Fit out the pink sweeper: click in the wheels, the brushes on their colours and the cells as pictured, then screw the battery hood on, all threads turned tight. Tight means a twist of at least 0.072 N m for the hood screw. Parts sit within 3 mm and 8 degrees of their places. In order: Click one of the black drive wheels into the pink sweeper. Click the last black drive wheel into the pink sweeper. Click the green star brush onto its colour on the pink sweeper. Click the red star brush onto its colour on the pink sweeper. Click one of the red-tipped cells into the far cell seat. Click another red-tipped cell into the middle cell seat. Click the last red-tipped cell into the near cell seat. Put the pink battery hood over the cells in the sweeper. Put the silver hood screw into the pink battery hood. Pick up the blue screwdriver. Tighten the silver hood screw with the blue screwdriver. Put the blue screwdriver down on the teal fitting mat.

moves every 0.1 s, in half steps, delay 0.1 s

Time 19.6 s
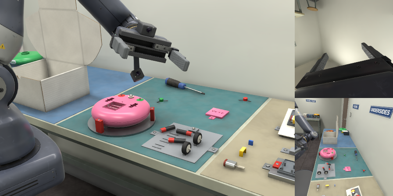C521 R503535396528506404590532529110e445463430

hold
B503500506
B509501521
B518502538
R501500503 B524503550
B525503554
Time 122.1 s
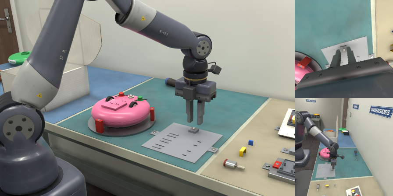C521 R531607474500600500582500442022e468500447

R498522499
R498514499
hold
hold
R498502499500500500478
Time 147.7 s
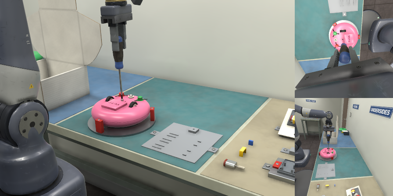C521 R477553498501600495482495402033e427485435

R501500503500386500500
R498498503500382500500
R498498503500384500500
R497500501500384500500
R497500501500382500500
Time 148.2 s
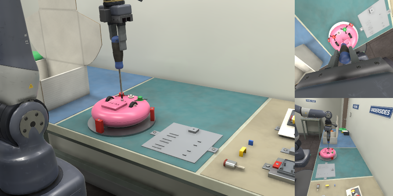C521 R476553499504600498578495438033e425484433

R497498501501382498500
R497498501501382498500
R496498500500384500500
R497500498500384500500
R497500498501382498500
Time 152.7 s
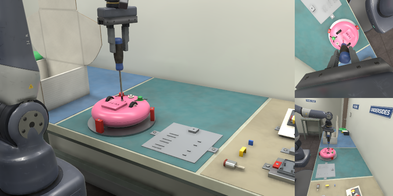C521 R476554498497600496418496443033e427485435

R502494501500410500500
R503498502500390500500
R502500504500384500500
R501500503501384498500
R501498503501384498500
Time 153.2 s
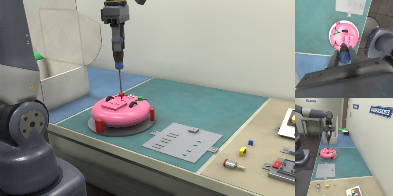C521 R477553499502600495503495400033e426485434

R499498502500384500500
R498500503500382500500
R498500503500382500500
R499498502500384500500
R497498501501384498500
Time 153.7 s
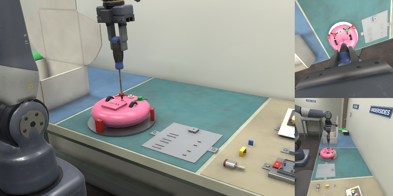C521 R476553500505600499590495456033e425484433

R496498500501382498500
R496500500500384500500
R497500498500384500500
R497498498501386498500
R497498498501384498500
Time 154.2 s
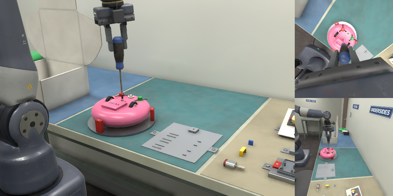C521 R475553500503600504581495559033e424484431

R498500496501382498500
R499500495500382500500
R499498495500384500500
R500498496501384498500
R501500494501384498500
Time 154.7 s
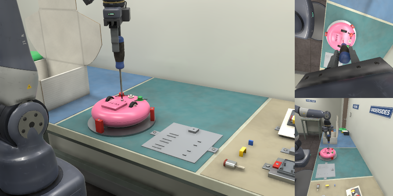C521 R475553499497600505484495599033e424484431

R501502494501392498500
R502508497500434500500
R501512498500482500500
R500510500500516500500
R497506501500538500500
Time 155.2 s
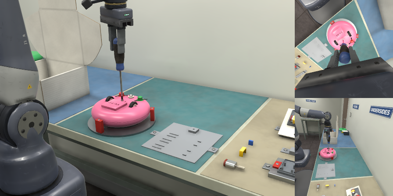C521 R475555498496600503442495582033e425484432

R498506503500570500500
R500506504501598503500
R501506503501612503500
R500506504502612501500
R501506505502614501500
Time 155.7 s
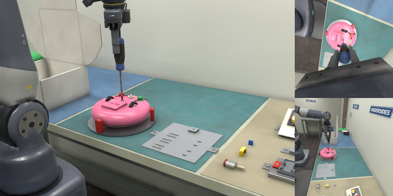C521 R475555499500600505523495597033e424484431

R502506504502614501500
R504506505502612501500
R505506503502612501500
R505508503502616501500
R504508500500616500500
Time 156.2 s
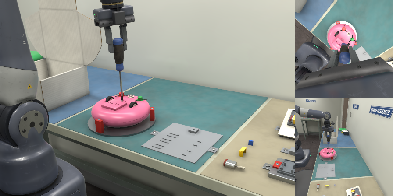C521 R475555500504600503596496528033e424484432

R504508500500614500500
R505508499500614500500
R505508499500612500500
R505508496500614500500
R503508495500616500500
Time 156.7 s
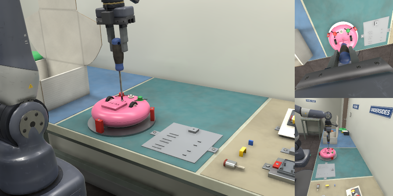C521 R476555499504600498573496432033e426484434

R503508495500614500500
R503508495498614499500
R501508494498616499500
R501508494500614500500
R499508495499616502500
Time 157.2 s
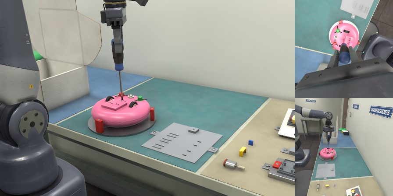C521 R477555498501600496487496401033e427485435

R499508495497614501500
R498508496497604501500
R498508496499566502500
R499508497500526500500
hold
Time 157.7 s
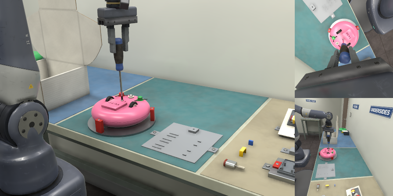C521 R476555498497600497419496442033e427485435

hold
R501500498497502501500
R501492498497496501500
R501492498498456499500
R502494501500410500500
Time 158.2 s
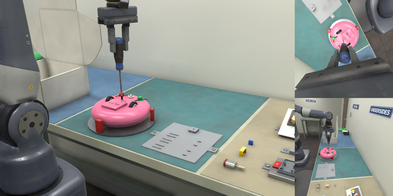C521 R476554498498600495427495432033e427485435

R502498504500390500500
R502500504501384498500
R501500503501382498500
R499498502500384500500
R499498502500384500500
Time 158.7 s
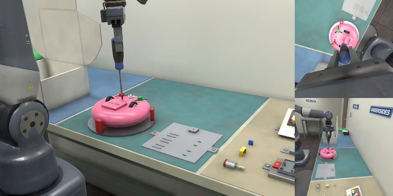C521 R477554499503600496524495403033e426485434

R501498503500384500500
R499498502500386500500
R496500502501382498500
R496500502501384498500
R496498500500384500500
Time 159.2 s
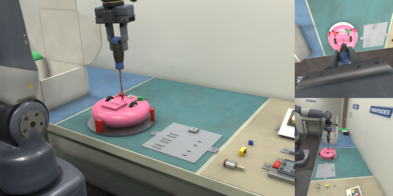C521 R476554500505600501597495477033e425484432

R497498498500384500500
R497500498501384498500
R497500498501384498500
R497498498500384500500
R498498496500382500500
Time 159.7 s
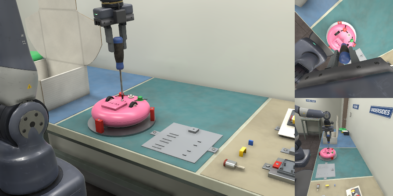C521 R475554500502600505566495575033e424484431

R499500495501382498500
R499500495501384498500
R500498496499382497500
R501498494498386499500
R501502494500394500500
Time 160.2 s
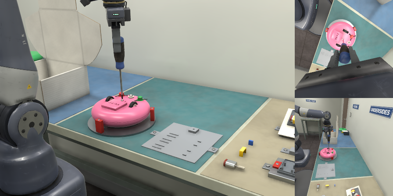C521 R475554498497600503463496593033e425484432

R502508497502434501500
R501514498500482500500
R499510502500516500500
R499508502502538501500
R499508502502570501500
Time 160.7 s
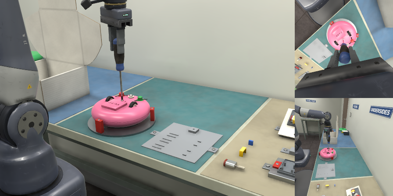C521 R475555498497600503449496586033e425484432

R500508504502598501500
R500508504501610503500
R500508504501614503500
R501508505502614501500
R501508505502614501500
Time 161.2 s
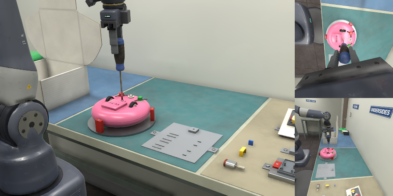C521 R475555499501600504543496590033e424484431

R504508505502614501500
R505508503502614501500
R505508503502616501500
R506508501500614500500
R504508500501612498500
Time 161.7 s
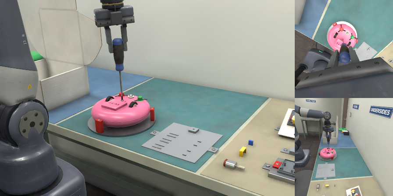C521 R476555500504600502598496519033e424484432

R505508499501616498500
R505508499500614500500
R506508497500616500500
R505508496500614500500
R503508495498616499500
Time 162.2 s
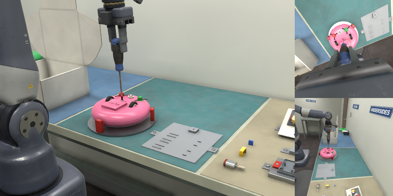C521 R477555499503600497556496418033e426484434

R503508495498614499500
R501508494498614499500
R501508494498614499500
R500508493498614499500
R499508495497614501500
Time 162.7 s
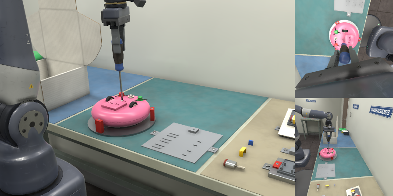C521 R477555498500600496467496406033e427485435

R499508495497608501500
R498508496497568501500
hold
R499508497
hold
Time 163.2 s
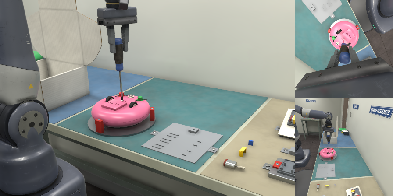C521 R476555498497600497419496442033e427485435

hold
R499500497497504501500
R499494497497498501500
R501492498498456499500
R503494499500410500500
R503498502500388500500
R502500504500384500500
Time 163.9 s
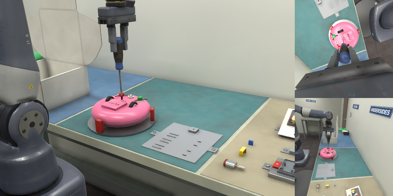C521 R477554498499600495451495413033e427485435

R501500503500384500500
R501498503501382498500
R498498503501384498500
R498498503500386500500
R499500502500386500500
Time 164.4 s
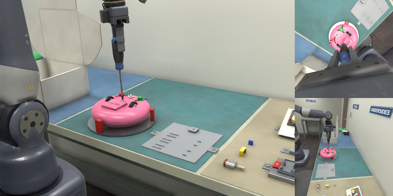C521 R477554499504600497545495411033e426484434

R499500502500384500500
R497498501500384500500
R496498500500384500500
R496498500501384498500
R497500498501384498500
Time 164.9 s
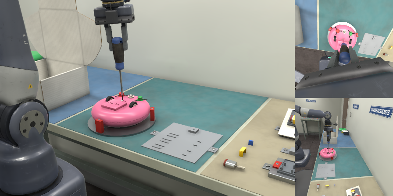C521 R476554500504600502600496509033e424484431

R497500498500382500500
R497500498500386500500
R498498496501382498500
R499498495501384498500
R499500495500384500500
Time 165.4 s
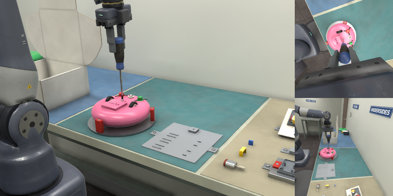C521 R475554500501600505548495588033e424484431

R500500496500386500500
R501498494501384498500
R501500494501392498500
R502508497500434500500
R501514498500482500500
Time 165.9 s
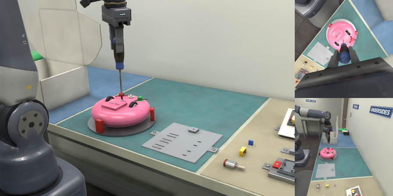C521 R475554498496600503441495580033e425484432

R499510502502516501500
R499508502502538501500
R498508503502570501500
R498508503502598501500
R500508504501610503500
